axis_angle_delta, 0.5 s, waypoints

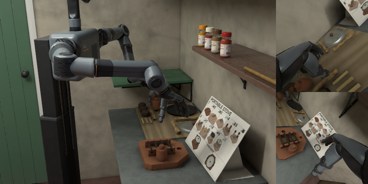R 630 -292 315, 0 0 -100, 58 81 0, 96, tips 17 -13 122, 29 106 123, 6 107 125, -18 107 121. L 410 341 137, 1 0 -100, -96 -27 -1, 59, tips 17 -9 124, 27 -85 125, 6 -84 125, -13 -40 66. Base. Camera 888 -1569 845, -29 91 -31, 96 29 -3

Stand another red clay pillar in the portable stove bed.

right position: 0.0 0.0 0.0; thumb: 0.0 0.0 0.0; index: 0.0 0.0 0.0; middle: 0.0 0.0 0.0; ring: 0.0 0.0 0.0
left position: -5.1 17.3 -1.7; rotation: 0.00 0.03 1.00 9.0; gripper: 5.9; thumb: 0.0 0.0 0.0; index: 0.0 -0.1 0.0; middle: 0.0 0.0 0.0; ring: 0.0 0.0 0.0
base: 0.0 0.0 0.0
